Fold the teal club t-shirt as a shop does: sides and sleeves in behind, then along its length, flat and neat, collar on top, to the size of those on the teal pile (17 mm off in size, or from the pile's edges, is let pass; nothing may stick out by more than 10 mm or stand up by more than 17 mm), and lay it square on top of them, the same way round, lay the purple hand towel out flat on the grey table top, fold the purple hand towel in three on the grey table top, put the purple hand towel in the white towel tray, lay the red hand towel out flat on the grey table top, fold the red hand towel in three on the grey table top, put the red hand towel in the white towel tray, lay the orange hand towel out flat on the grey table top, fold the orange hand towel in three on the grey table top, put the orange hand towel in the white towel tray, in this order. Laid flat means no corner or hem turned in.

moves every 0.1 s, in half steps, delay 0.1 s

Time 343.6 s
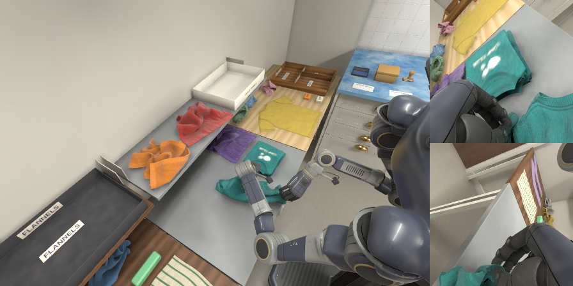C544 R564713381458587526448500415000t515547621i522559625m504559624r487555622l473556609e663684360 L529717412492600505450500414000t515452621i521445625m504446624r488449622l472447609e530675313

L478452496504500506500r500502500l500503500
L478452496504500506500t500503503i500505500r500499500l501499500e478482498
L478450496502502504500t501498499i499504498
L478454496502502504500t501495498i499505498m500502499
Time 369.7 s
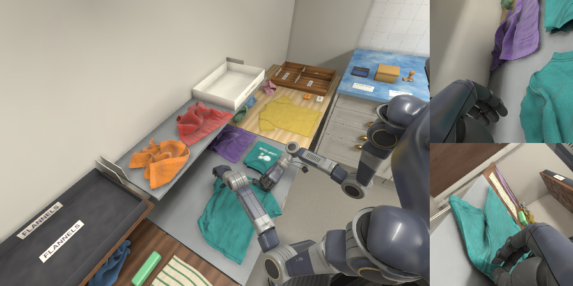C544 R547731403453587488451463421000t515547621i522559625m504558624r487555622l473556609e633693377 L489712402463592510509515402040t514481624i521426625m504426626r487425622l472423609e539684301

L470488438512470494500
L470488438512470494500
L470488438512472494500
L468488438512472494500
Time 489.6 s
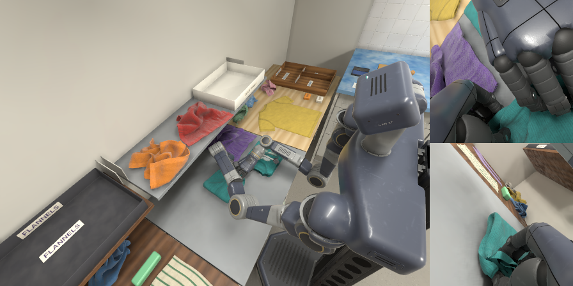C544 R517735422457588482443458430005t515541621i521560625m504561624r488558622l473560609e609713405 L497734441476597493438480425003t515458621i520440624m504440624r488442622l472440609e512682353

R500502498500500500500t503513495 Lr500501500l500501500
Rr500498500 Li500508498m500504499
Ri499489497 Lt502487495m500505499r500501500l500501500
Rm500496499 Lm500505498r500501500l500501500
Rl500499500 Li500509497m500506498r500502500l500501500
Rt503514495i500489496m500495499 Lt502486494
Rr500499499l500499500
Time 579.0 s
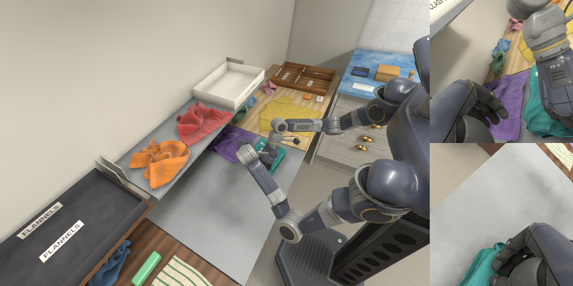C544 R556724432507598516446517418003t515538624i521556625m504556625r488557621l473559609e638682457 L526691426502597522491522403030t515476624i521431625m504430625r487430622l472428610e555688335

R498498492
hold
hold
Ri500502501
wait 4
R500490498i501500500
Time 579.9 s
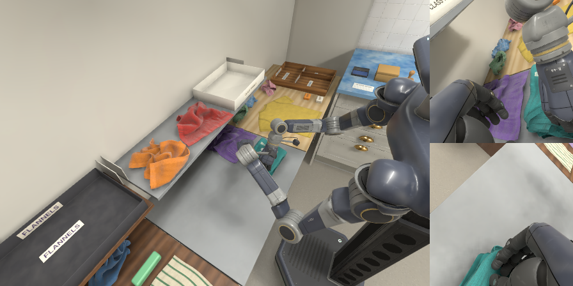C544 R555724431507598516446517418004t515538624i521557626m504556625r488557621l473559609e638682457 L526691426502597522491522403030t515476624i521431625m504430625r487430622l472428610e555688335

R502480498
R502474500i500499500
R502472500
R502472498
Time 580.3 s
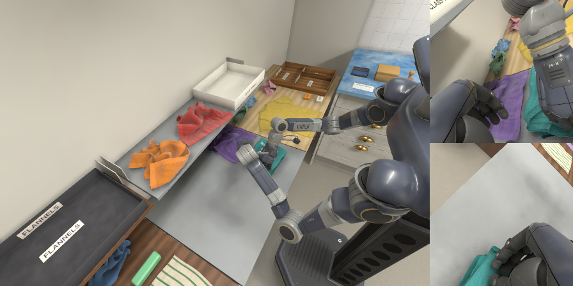C544 R555720431507598516446517418004t515538624i521557626m504556625r488557621l473559609e637681458 L526691426502597522491522403030t515476624i521431625m504430625r487430622l472428610e555688335

R504470500500502500500t500498500i500502499m500502500r500502500l500502500e496488514
R508466510498510504500
R516462522494518508500t500496500i500504500m500504500r500503500l500503500
R526458534492522508500
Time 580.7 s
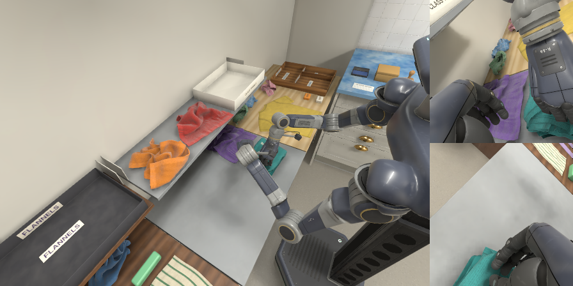C544 R556713433505599515442515420007t515536624i521558625m504558625r488559621l473561609e640680460 L526691426502597522491522403030t515476624i521431625m504430625r487430622l472428610e555688335

R534456544492524508500t500496500i500504500m500504500r500504500l500504500
R540456554490524508500
R544458558490522506500t500496500i500504500m500504500r500504500l500504500
R544460560492522506500
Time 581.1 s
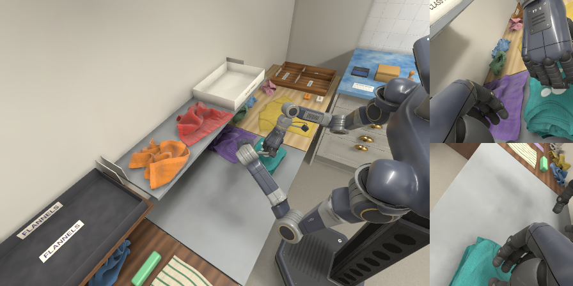C544 R564703443501600507427505431015t515532624i521562625m504562625r488563621l473565609e651683458 L526691426502597522491522403030t515476624i521431625m504430625r487430622l472428610e555688335

R542464556492522508500t500496500i500503500m500503500r500503500l500503500e542500494
R538470552494522508500
R536474550494522508500t500497500i500503500m500503500r500503500l500503500
R536476548494522508500 L502500498
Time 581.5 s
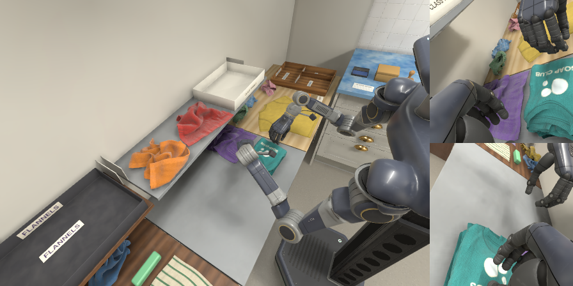C544 R572696456495600502417497445023t515528624i521565625m504566625r488566621l473568609e659684455 L526691426502597522491522403030t515476624i521431625m504430625r487430622l472428610e555688335

R536476550496522508500t500497500i500503500m500503500r500503500l500503500
R536478548494522508500
R536482548494522508500t500497500i500503500m500503500r500503500l500503500
R536484550494522508500
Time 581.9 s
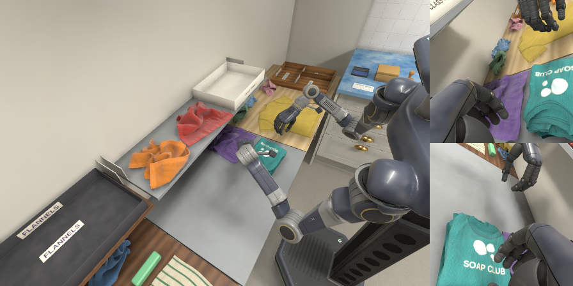C544 R581691468488599498408488462029t515525624i521569625m504569625r487570621l473572609e665685451 L526691426502597522491522403030t515476624i521431625m504430625r487430622l472428610e555688335

R536484550494522510500t500497500i500503500m500503500r500503500l500503500
R536486550494522510500e520502490
R534490546496520508500e520500492
R522494528498514504500
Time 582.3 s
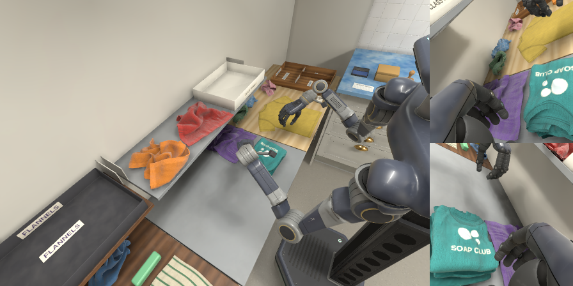C544 R587688478481598496405480477035t515522624i521572625m504572625r487572621l473574609e669686448 L526691426502597522491522403030t515476624i521431625m504430625r487430622l472428610e555688335

hold
hold
hold
hold
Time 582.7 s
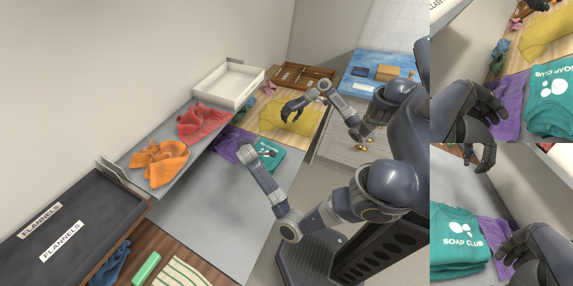C544 R589688481480598496404479481035t515522624i521572625m504572625r487573621l473574609e669686448 L526691426502597522491522403030t515476624i521431625m504430625r487430622l472428610e555688335

R468516494500506496500
R438534490498514494500
R428542488498518492500
R432542490498518492500
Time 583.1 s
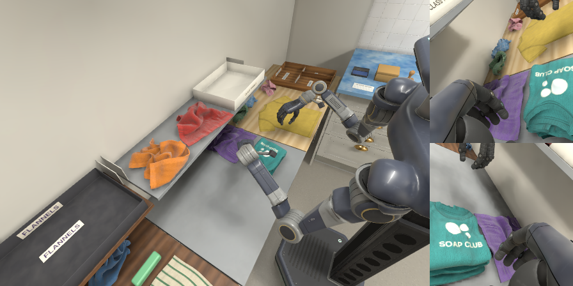C544 R580693480483598496402482487035t515522624i521572625m504572625r487573621l473574609e665687448 L526691426502597522491522403030t515476624i521431625m504430625r487430622l472428610e555688335

R440540490498518492500
R448538490498518492500
R454538490498518494500
R460538492498518494500
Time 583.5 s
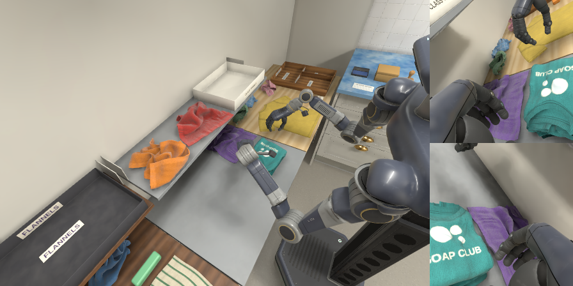C544 R567702478489599496401489501035t515522624i521572625m504572625r487573621l473574609e659688449 L526691426502597522491522403030t515476624i521431625m504430625r487430622l472428610e555688335

R470536494500518492500
R480536494500518492500
R486538492e494504492
R492540492
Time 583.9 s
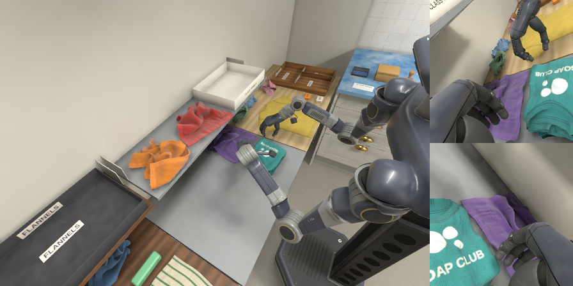C544 R561712477494600496401495514035t515522624i521572625m504572625r487573621l473574609e656689447 L526691426502597522491522403030t515476624i521431625m504430625r487430622l472428610e555688335

R496540496500500500500
R496540496
R496532496
R498522496
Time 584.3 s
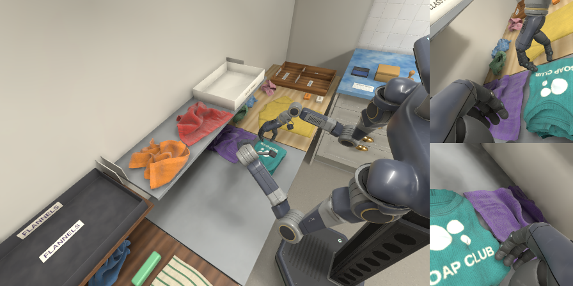C544 R560720476494600496401495514035t515522624i521572625m504572625r487573621l473574609e656691444 L526691426502597522491522403030t515476624i521431625m504430625r487430622l472428610e555688335

R500512498
hold
R502500498
hold
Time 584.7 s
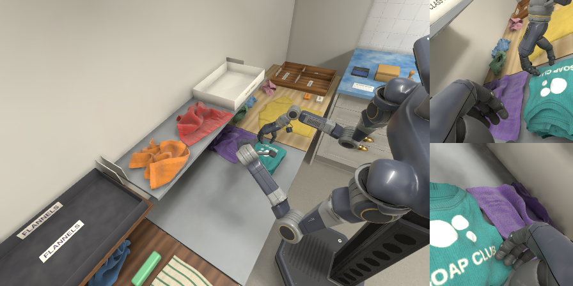C544 R560722476494600496401495514035t515522624i521572625m504572625r487573621l473574609e656691443 L526691426502597522491522403030t515476624i521431625m504430625r487430622l472428610e555688335

R500490498
R500480498
R502466500
R504456502
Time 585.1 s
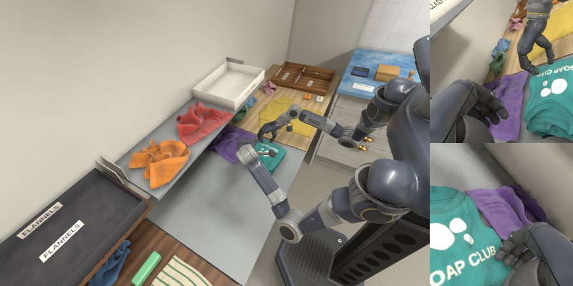C544 R560718476494600496401495514035t515522624i521572625m504572625r487573621l473574609e656690445 L526691426502597522491522403030t515476624i521431625m504430625r487430622l472428610e555688335

R504454504
R506456504
R512460510502500504500
R520464518504502506500e514494508
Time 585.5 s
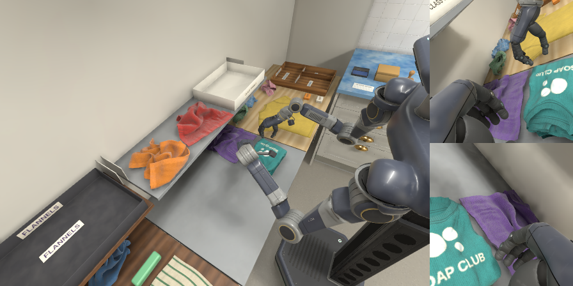C544 R561708478492600497401493514035t515522624i521572625m504572625r487573621l473574609e656689448 L526691426502597522491522403030t515476624i521431625m504430625r487430622l472428610e555688335

R532468528506502506500e520494506
R542470538506500506500
R550470548506500508500
R552472550504500506500
